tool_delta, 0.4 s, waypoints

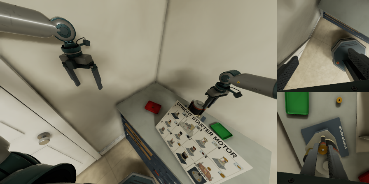R 506 544 432, 0 100 0, -97 0 -24, 23. L -274 317 400, 0 100 0, 98 0 -21, 128. Base. Camera 1607, 0 68 74, 100 0 0

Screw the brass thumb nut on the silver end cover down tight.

R499500500500501627477 L500499500 B500500501
